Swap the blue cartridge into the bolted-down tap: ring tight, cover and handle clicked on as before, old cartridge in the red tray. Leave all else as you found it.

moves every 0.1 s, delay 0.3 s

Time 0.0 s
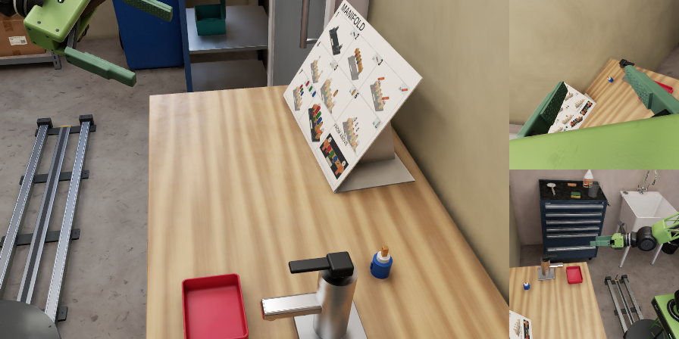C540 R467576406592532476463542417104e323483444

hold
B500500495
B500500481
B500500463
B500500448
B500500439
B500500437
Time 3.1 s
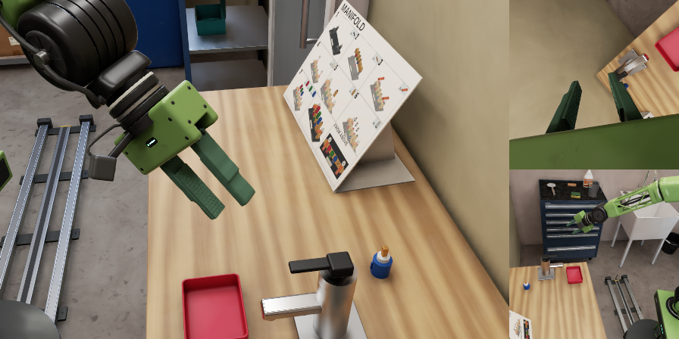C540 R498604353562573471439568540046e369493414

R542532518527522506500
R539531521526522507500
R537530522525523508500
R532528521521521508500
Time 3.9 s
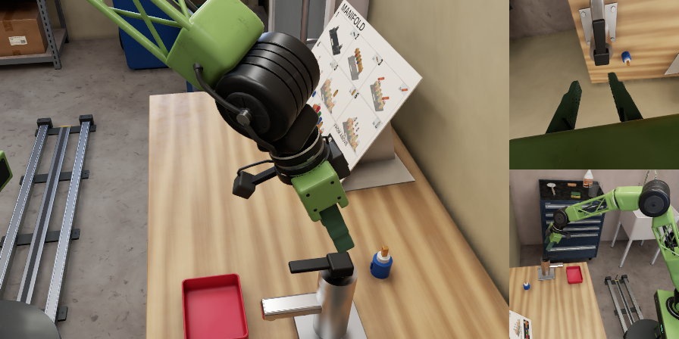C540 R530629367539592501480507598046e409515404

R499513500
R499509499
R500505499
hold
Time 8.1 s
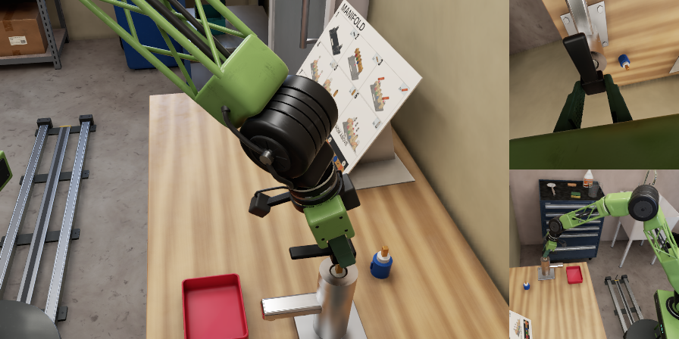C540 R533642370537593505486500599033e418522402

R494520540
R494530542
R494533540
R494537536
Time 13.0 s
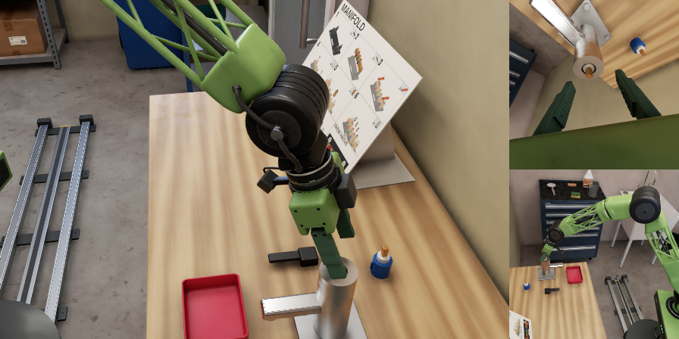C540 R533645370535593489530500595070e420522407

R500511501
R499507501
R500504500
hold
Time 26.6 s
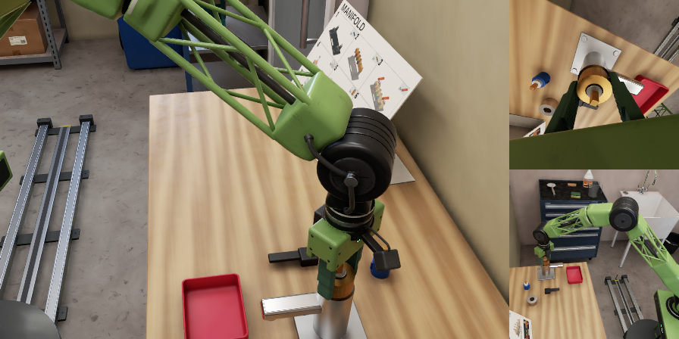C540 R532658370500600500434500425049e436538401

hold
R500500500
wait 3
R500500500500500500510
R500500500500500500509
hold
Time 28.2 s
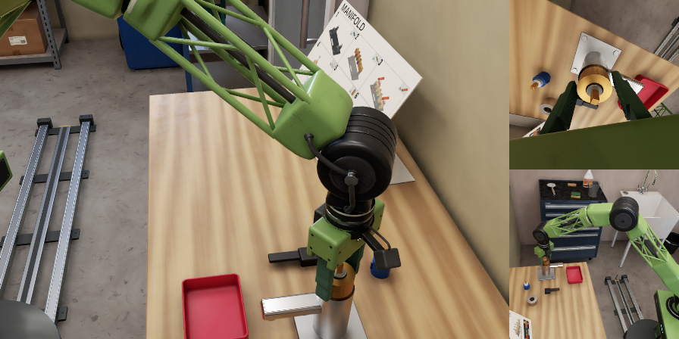C540 R532658370500600500424500435058e436538401

R500500500500540500500
R500500500500540500500
R500500500500540500500
R500500500500540500500
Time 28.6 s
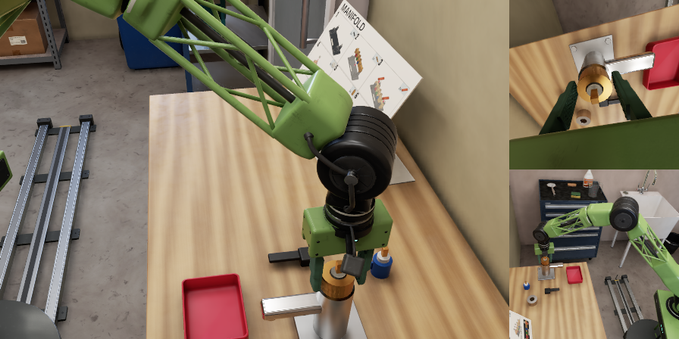C540 R532658370500600500401500490058e436538401

R500500500500540500500
R500500500500540500500
R500500500500539500500
R500500500500539500500
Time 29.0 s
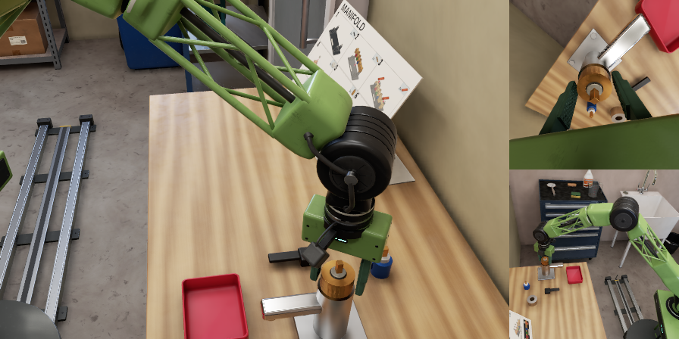C540 R532658370500600500412500548058e436538401

R500500500500540500500
R500500500500540500500
R500500500500540500500
R500501500500540500500
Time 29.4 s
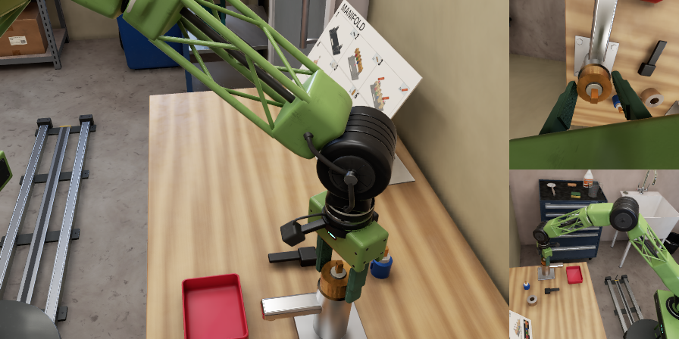C540 R532658370500600500455500589058e436538401

R500501500500541500500
R500500500500541500500
R500500500500541500500
R500500500500542500500
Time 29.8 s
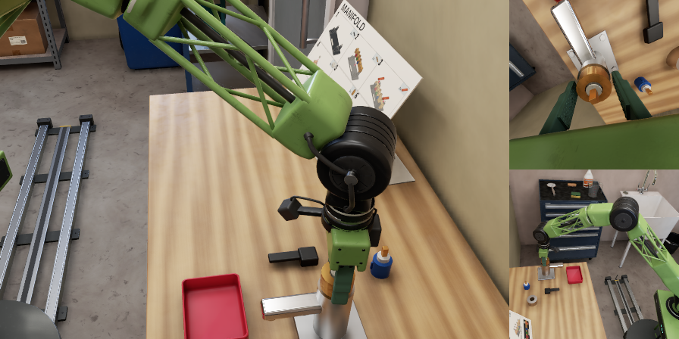C540 R532658370500600500514500599058e436538401

R500500500500542500500
R500500500500541500500
R500500500500541500500
R500500500500542500500
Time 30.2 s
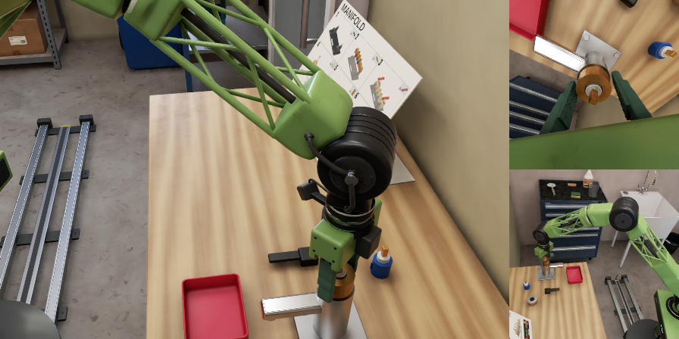C540 R532658370500600500569500572058e436538401

R500500500500542500500
R500500500500541500500
R500501500500541500500
R500500500500535499500
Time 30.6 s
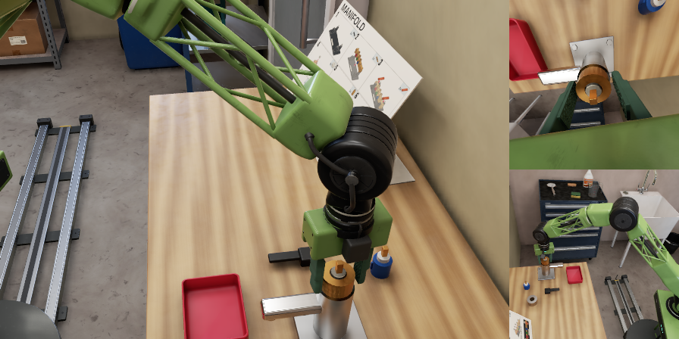C540 R532658370500600500598500518058e436538401

R500500500500519500500
R500500500500506500500
hold
hold
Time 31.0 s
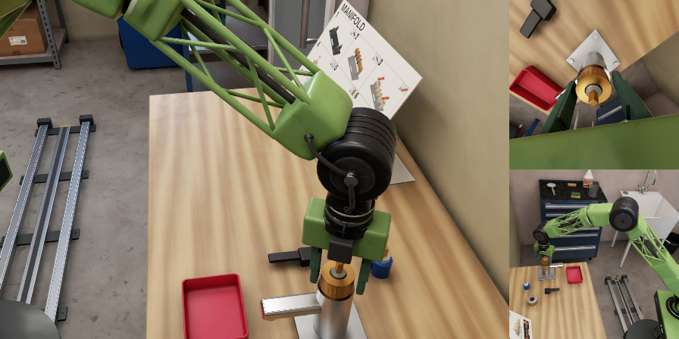C540 R532658370500600500593500465058e436538401

R500499500500499500460
R500500500500500500460
R500500500500500500460
R501500500500500500460
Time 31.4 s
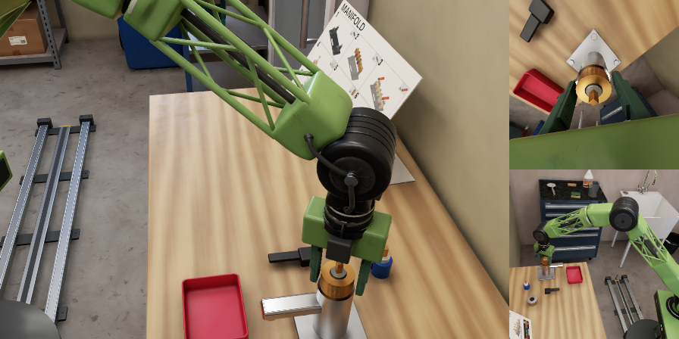C540 R532658370500600500593500463058e436538401

R501500500500500500490
R501500500500500500490
R501500500500493500490
R501500500500477500500
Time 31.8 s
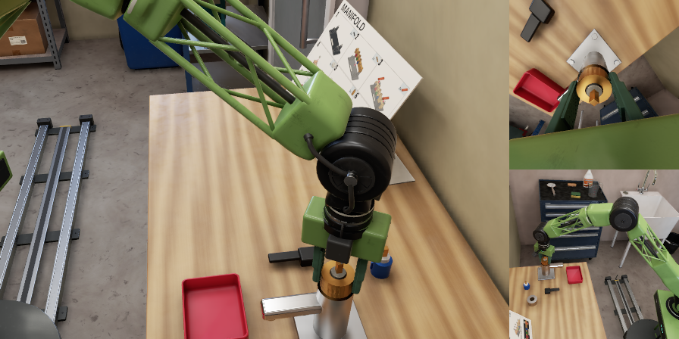C540 R531658370500600500593500463048e436538401

R501499500500464500500
R501499500500459500500
R501499500500458500500
R501499500500457500500
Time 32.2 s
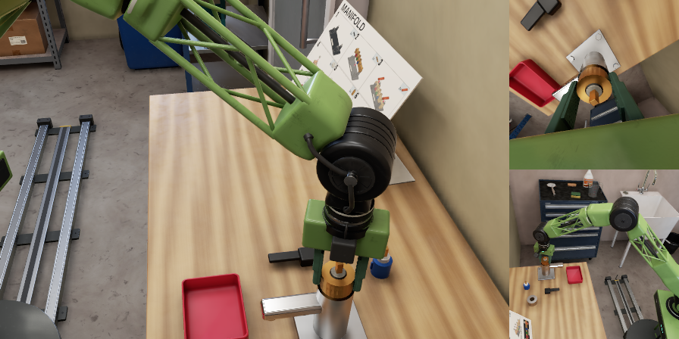C540 R531658370500600500599500484048e436538401

R501499500500457500500
R501499500500458500500
R501499500500458500500
R501499500500458500500
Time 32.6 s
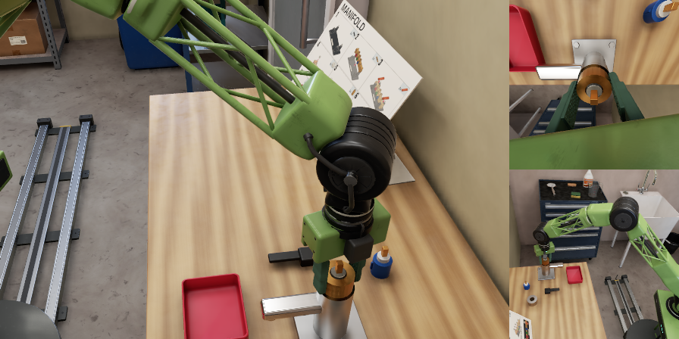C540 R531658370500600500589500545048e436538401

R501499500500458500500
R501499500500457500500
R501499500500457500500
R501499500500459500500
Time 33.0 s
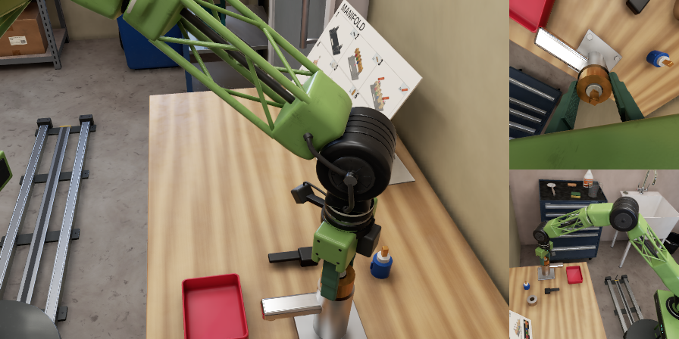C540 R531658370500600500546500589048e436538401

R501499500500460500500
R501498500500459500500
R501498500500459500500
R501498500500459500500
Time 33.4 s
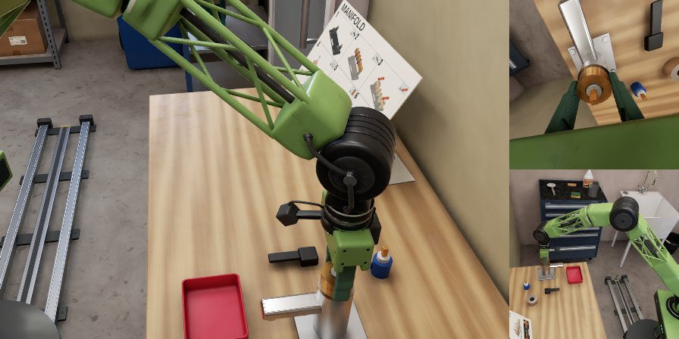C540 R531658370500600500487500599048e436538401

R501498500500459500500
R501498500500459500500
R501498500500460500500
R501498500500460500500
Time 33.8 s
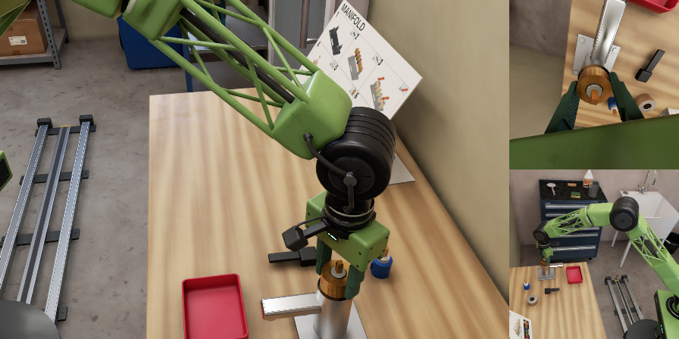C540 R531658370500600500432500574048e436538401

R501498501500459500500
R501498501500459500500
R501498500500459500500
R501498500500459500500
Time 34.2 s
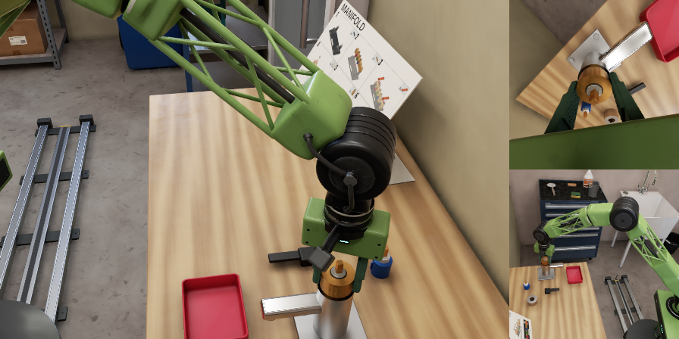C540 R531658370500600500403500523048e436538401

R501498500500460500500
R501498501500460500500
R500498501500459500500
R500497500500460500500
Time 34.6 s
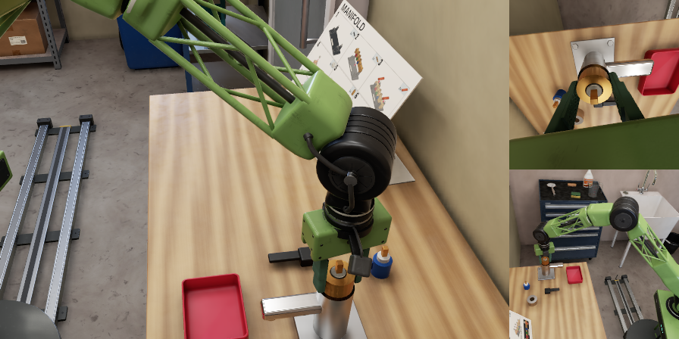C540 R531658370500600500407500463048e436538401

R500497500500473500500
R500498500500489500500
hold
hold
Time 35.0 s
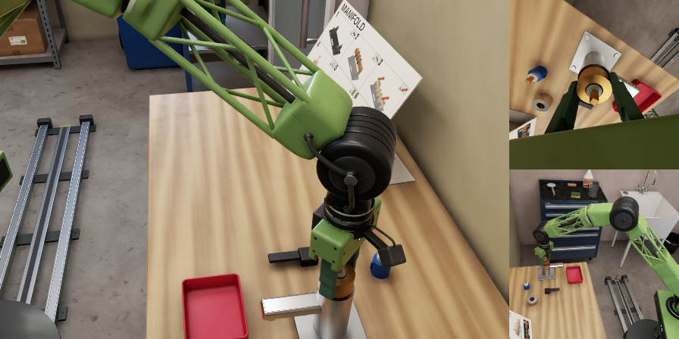C540 R531658370500600500442500419048e436538401

R500498500500500500510
hold
hold
hold
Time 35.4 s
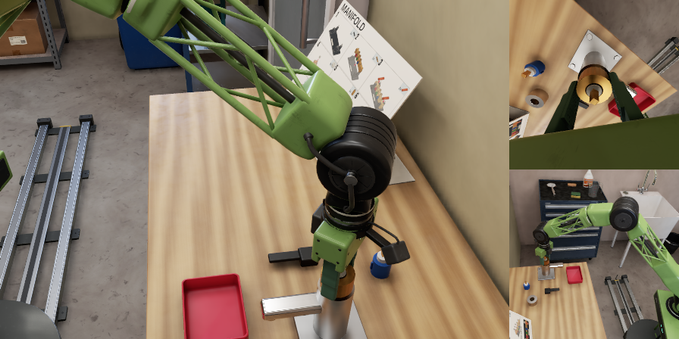C540 R531658370500600500445500416049e436538401

R500500501500506500500
R500500501500522500500
R500500500500536500500
R500500499500541500500
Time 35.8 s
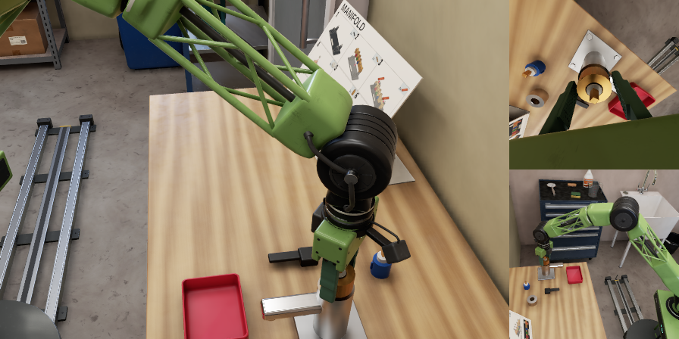C540 R532657370500600500445500417058e436538401

R500500500500542500500
R500500500500542500500
R500501500500542500500
R500500500500541500500
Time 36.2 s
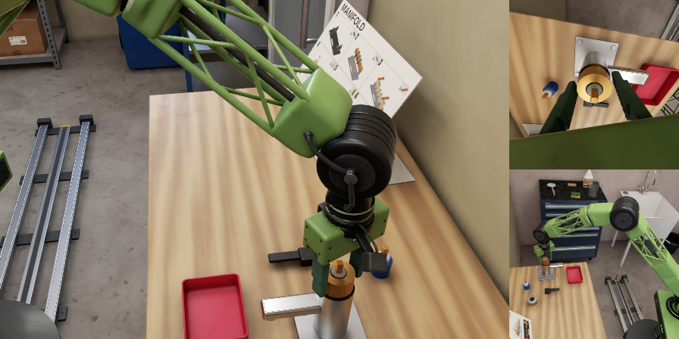C540 R532657370500600500410500455058e436538401

R500500500500541500500
R500500500500542500500
R500500500500542500500
R500500500500541500500
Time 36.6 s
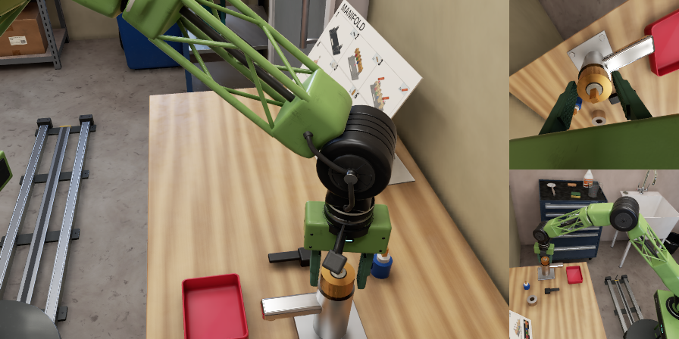C540 R532657370500600500401500516058e436538401

R500500500500541500500
R500500500500542500500
R500500500500542500500
R500500500500541500500
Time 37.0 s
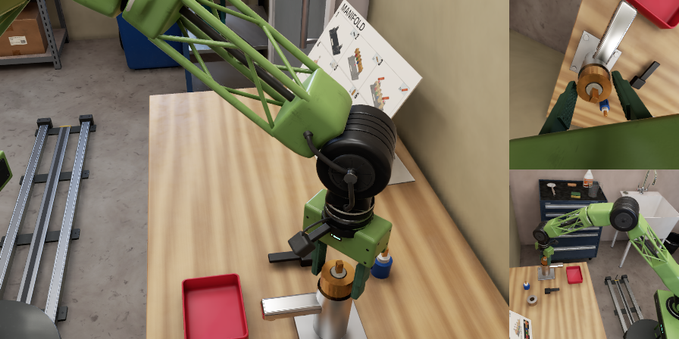C540 R531657370500600500430500571058e436538402

R500501500500541500500
R500501500500542500500
R500500500500542500500
R500500500500541500500
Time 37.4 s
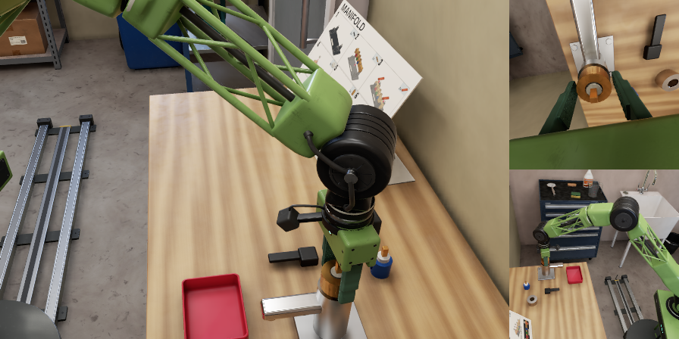C540 R532657370500600500485500599058e436538402

R500500500500541500500
R500500500500542500500
R500500500500542499500
R500500500500541499500
